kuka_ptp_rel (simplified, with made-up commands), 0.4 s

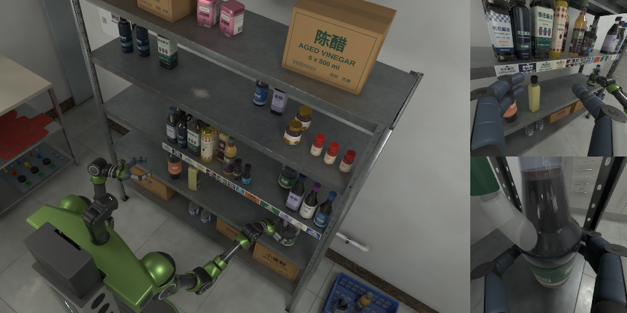R joints 14 28 83 -8 -36 111, 773 -499 707, 46 -82 -34, -87 -49 0, 75, tips 0 -45 145, 12 47 146, -12 47 147. L joints 35 24 137 105 -99 74, 507 236 977, 84 -53 -8, -53 -85 -1, 74, tips 0 46 146, 12 -45 147, -12 -45 147. Torso joints 272. Base. Camera -318 -715 2442, 59 32 -74, 55 -83 8

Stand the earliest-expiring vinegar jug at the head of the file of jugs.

R: PTP_REL {A1 0.09, A2 -0.04, A3 0.34, A4 0.19, A5 -0.27, A6 -0.20}
R: GRIP(59.8)
L: GRIP(74.5)
